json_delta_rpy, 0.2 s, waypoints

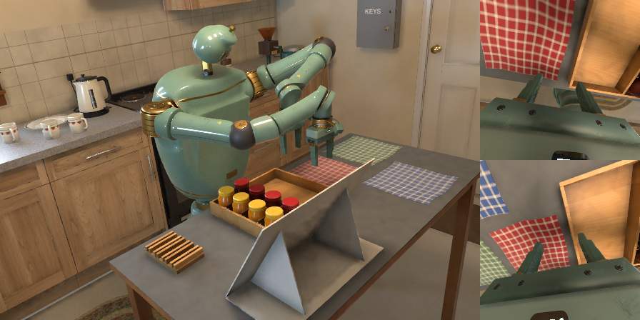R 491 117 131, -1 1 -100, -11 -99 0, 68. L 345 136 133, 1 0 -100, -10 -100 0, 66. Base. Camera 1198 -979 716, -65 64 -40, 73 68 -9

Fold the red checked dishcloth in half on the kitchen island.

{"right": {"position": {"x": -0.9, "y": 0.2, "z": 1.1}, "rotation": {"roll": 0.1, "pitch": -0.2, "yaw": 0.1}}, "left": {"position": {"x": -1.3, "y": -0.8, "z": 1.1}, "rotation": {"roll": 0.0, "pitch": -0.2, "yaw": 0.0}}, "base": {"forward": 0.3, "left": 43.3, "turn_left": 1.0}}
